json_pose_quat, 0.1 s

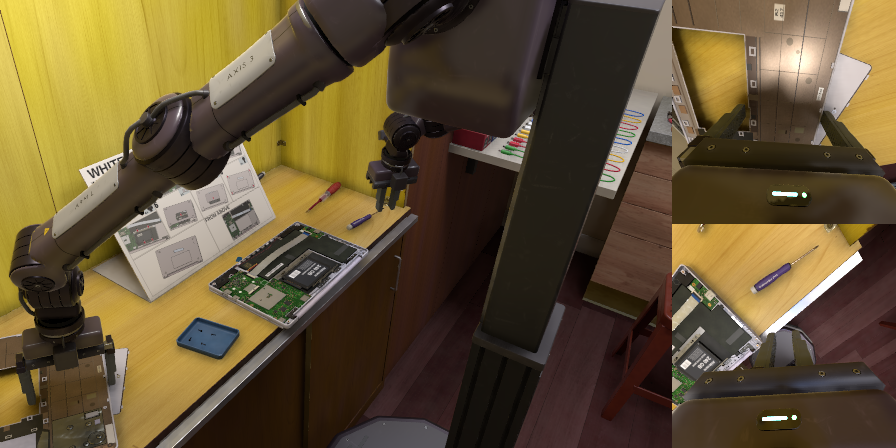R 278 -282 872, 13 -10 -99, -61 -79 0, 23. L 498 434 781, 1 9 -100, -53 -85 -9, 110. Base. Camera -160 725 1501, 42 -73 -54, -85 -52 5
{"right": {"position": [0.278, -0.282, 0.872], "rotation": [0.026, 0.944, -0.321, 0.076], "gripper": 0.023}, "left": {"position": [0.498, 0.434, 0.781], "rotation": [0.046, -0.961, 0.273, 0.006], "gripper": 0.110}, "base": [0.000, 0.000, 0.000]}

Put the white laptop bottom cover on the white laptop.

{"right": {"position": [0.279, -0.282, 0.872]}, "left": {"position": [0.497, 0.435, 0.781], "rotation": [0.046, -0.961, 0.272, 0.006], "gripper": 0.104}}
